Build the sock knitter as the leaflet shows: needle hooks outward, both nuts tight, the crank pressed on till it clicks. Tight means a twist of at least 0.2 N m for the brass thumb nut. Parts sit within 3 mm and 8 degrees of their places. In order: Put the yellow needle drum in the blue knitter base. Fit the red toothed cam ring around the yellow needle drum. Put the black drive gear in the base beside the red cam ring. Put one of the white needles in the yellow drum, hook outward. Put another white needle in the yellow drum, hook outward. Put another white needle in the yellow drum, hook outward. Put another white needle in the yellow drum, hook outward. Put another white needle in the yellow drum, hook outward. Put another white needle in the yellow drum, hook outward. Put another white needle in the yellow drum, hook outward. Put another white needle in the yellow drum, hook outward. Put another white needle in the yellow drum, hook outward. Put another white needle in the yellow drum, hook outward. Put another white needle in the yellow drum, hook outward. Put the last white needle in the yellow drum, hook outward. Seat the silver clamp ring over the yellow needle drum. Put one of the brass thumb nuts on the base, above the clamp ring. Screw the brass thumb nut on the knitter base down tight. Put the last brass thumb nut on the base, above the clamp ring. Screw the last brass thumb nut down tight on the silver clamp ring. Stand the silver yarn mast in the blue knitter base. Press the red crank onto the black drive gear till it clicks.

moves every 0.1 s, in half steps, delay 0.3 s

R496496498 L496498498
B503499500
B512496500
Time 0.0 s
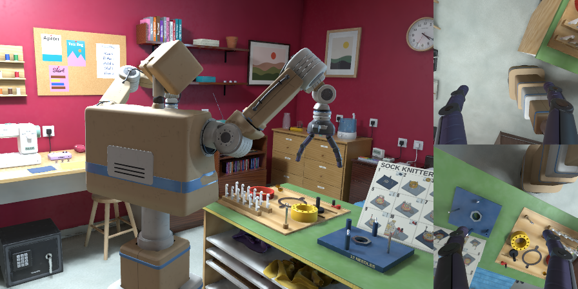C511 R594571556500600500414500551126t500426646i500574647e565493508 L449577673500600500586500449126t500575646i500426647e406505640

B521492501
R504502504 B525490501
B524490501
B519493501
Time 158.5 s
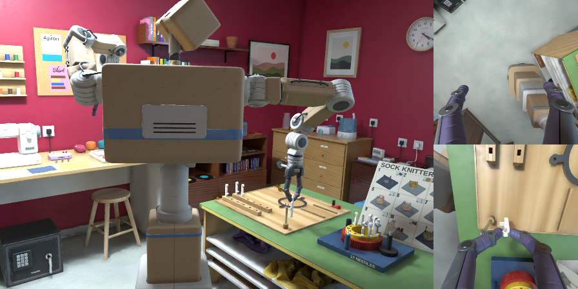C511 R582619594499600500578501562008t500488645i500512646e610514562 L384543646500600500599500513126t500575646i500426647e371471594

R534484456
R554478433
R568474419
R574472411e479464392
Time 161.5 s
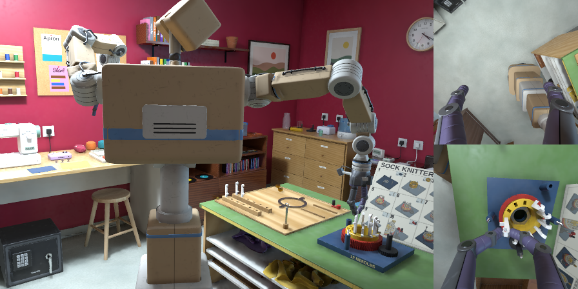C511 R627611542500600501578499562008t500488645i500512646e598499518 L384543646500600500599500512126t500575646i500426647e372471594

R498504499
R499504497
R499504497
R496506498
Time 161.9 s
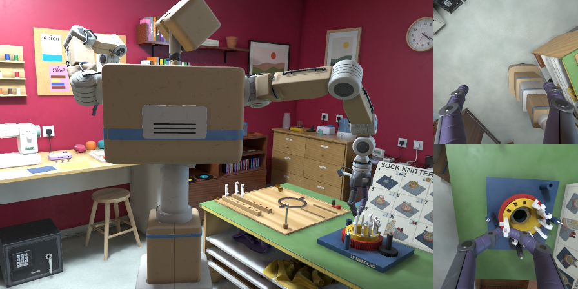C511 R627613542500600501578499562008t500488645i500512646e598500518 L384543646500600500599500513126t500575646i500426647e372471594

R496508498
R499508497
R499508497
R498508499
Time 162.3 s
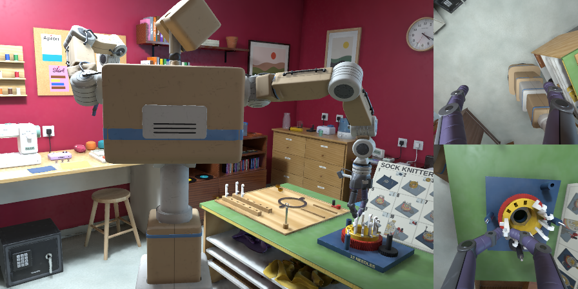C511 R627614542500600502578499562008t500488645i500512646e599502519 L384543646500600500599500512126t500575646i500426647e372471594

R498508499
R499508497
R497508496
R496508498
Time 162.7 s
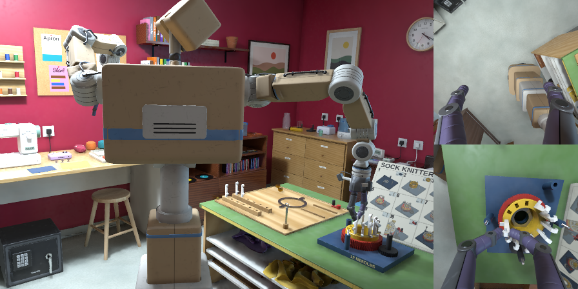C511 R627617542500600502578499562008t500488645i500512646e599503519 L384543646500600500599500512126t500575646i500426647e372471594

R498508499
R499508497
R499506497
R498504499
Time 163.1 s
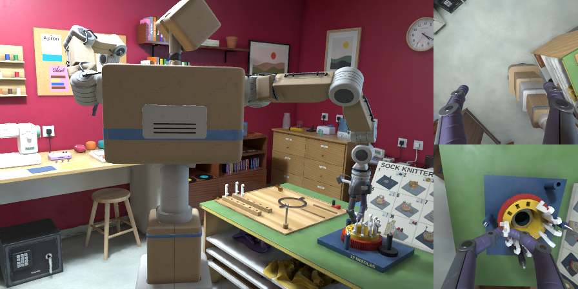C511 R627619542500600502578499562008t500488645i500512646e600505520 L384543646500600500599500512126t500575646i500426647e372471594

hold
hold
Rt500509496i500486494
Rt500503499i500495498
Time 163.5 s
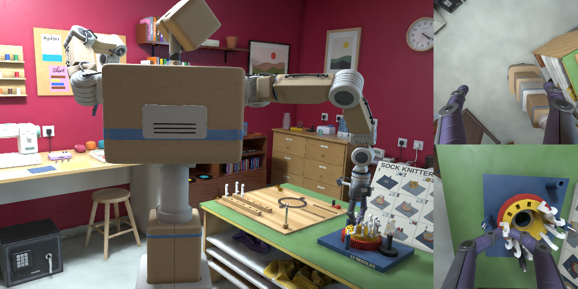C511 R627621542501600502578499562007t500488645i500512646e600506520 L384543646500600500599500512126t500575646i500426647e372471594

Rt500499500i500501500
Rt500497500i500503500
Rt500495500i500505500
Rt500488500i500511500
Rt500490500i500509500
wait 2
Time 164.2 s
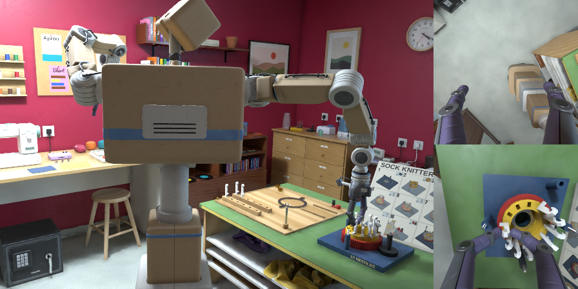C511 R627621542500600502578499562014t500485646i500515646e600507520 L384543646500600500599500512126t500575646i500426647e372471594

hold
R499492497
R498470499
R491448505500496500500
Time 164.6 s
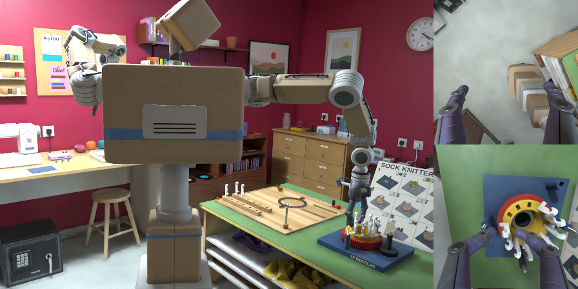C511 R627621542500600502578499562032t500475646i500524646e600506520 L384543646500600500599500512126t500575646i500426647e372471594

R467452537500484500500
R443472573500472500500e506486514
R428488594500466500500
R424498599500464500500
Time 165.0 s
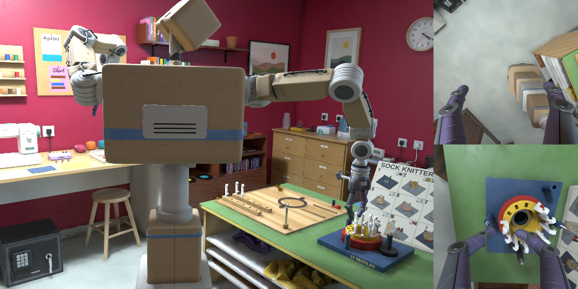C511 R626614543501600501577499564032t500475646i500524646e599502519 L384543646500600500599500512126t500575646i500426647e372471594

R423502596500462500500
R423502596500462500500
R422500598500462500500
R421500600500462500500
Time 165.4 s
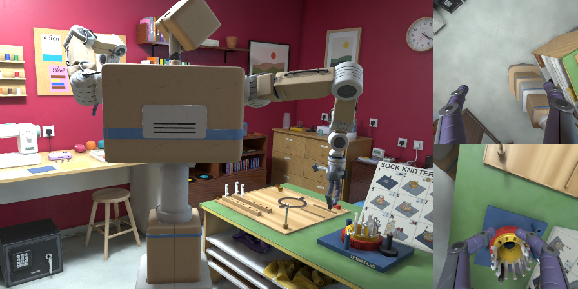C511 R608613567501600501555499584032t500475646i500524646e604501529 L384543646500600500599500513126t500575646i500426647e372471594

R421502600500464500500
R425502597500464500500
R425500597500464500500
R423500596500464500500
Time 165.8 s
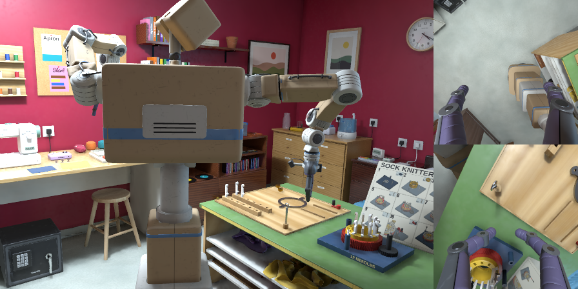C511 R592614589501600501529499596032t500475646i500524646e610508552 L384543646500600500599500513126t500575646i500426647e371471594

R422500598500462500500
R422500598500462500500
R421502600500462500500e447524619
R421500600500462500500e437516614
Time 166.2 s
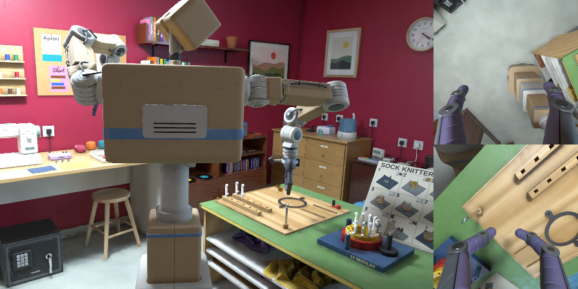C511 R575614611500600501501499600032t500475646i500524646e607517577 L384543646500600500599500512126t500575646i500426647e371471594

R425500597501464498500e427510605
R422500598501462498500e418512598
R422500598500462500500e412510586
R425500592500464500500e406508575
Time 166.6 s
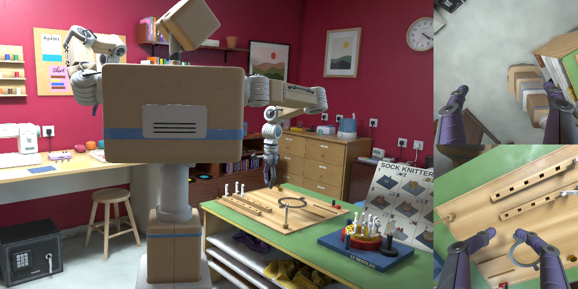C511 R559615633500600500473500596032t500475646i500524646e593521602 L384543646500600500599500512126t500575646i500426647e371471593

R432502587503466499500e401508568
R439508577503470499500e403506555
R459518549503480499500
R479526525503490499500
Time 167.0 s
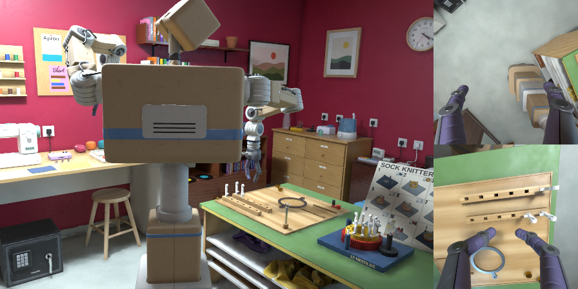C511 R542616654500600499447501585032t500475646i500524646e573523619 L384543646500600500599500512126t500575646i500426647e371470593

R494520508
hold
R502498496502500501500
hold
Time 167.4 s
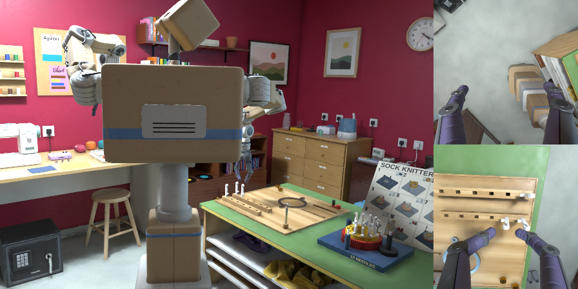C511 R536621662501600499439501579032t500475646i500524646e562525623 L384543646500600500599500512126t500575646i500426647e371470593

R500500496t500504500i500496500
R500508496
R503518495i500496500
R503524495t500504500i500496500
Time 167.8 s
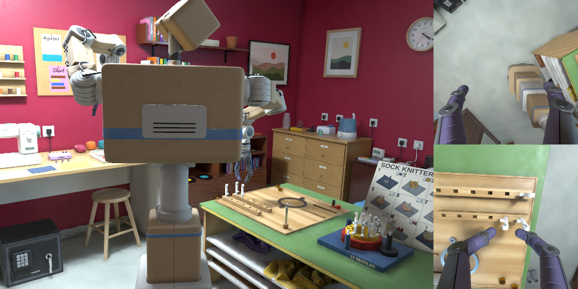C511 R536622662500600500439500579031t500476646i500524646e563525623 L384543646500600500599500513126t500575646i500426647e371470593

R499520497t500504500i500496500
R499512497i500496500
Rt500504500i500496500
R499496497502500501500t500504500i500496500
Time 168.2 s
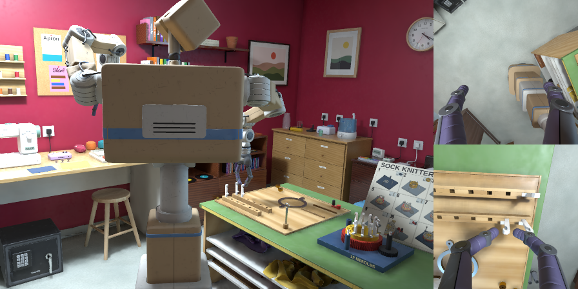C511 R537627662500600500439500579021t500481646i500519646e561528623 L384543646500600500599500512126t500575646i500426647e371470593

Ri500496500
Rt500504500i500496500
R500492496t500504500i500496500
R500470496t500501500i500498499
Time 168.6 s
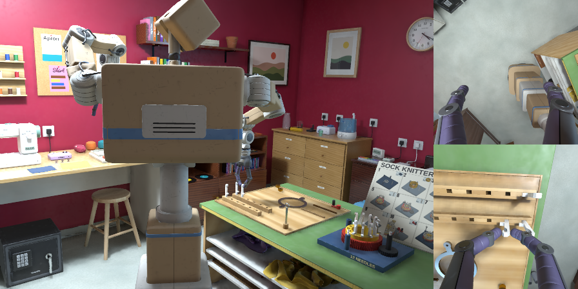C511 R537627662500600500439500579012t500486646i500514646e562529623 L384543646500600500599500512126t500575646i500426647e371470593

R503446493500502500500t500505498i500490496
R522438468500514500500t500510495i500483492
R542440440500528500500t500512494i500482491
R562464417497540501500t500513495i500482492
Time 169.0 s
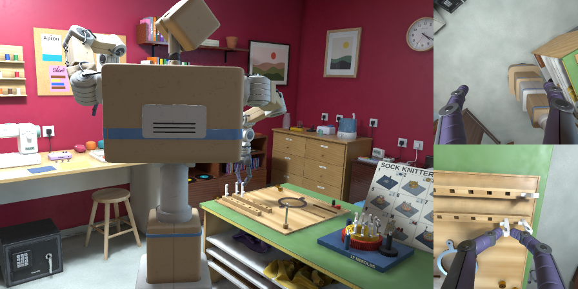C511 R537622662500600501440500580010t500487646i500513646e564526622 L384543646500600500599500512126t500575646i500426647e371470593

R573482404497548501500t500512495e587490440
R575490399497552501500e586490428
R574492400497552501500e578492420
R576492397497554501500e575490408
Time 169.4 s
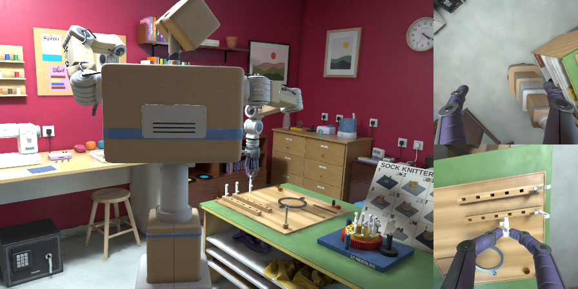C511 R549613646500600501464499593008t500488645i500512646e584521611 L384543646500600500599500512126t500575646i500426647e371470593

R575492399498552499500e566484403
R574492400500552500500
R573492398497552501500
R573490400497550501500
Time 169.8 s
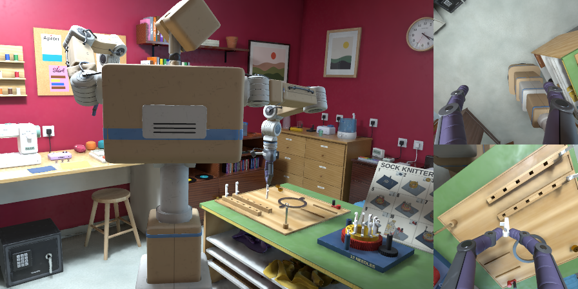C511 R566612624500600501503499600008t500488645i500512646e601519591 L384543646500600500599500513126t500575646i500426647e371471593

R573490398499550502500
R574490400500550500500
R574490400498552499500
R572492401498550499500e490470391
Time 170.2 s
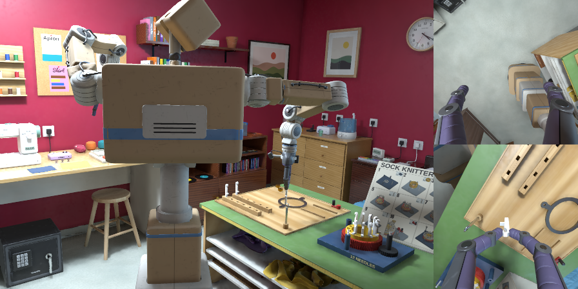C511 R582610602499600501541500591008t500488645i500512646e609512564 L384543646500600500599500513126t500575646i500426647e371471594

R574492400500550500500e480474389
R574490400500552500500e472474396
R573490398500552500500
R573490400500550500500
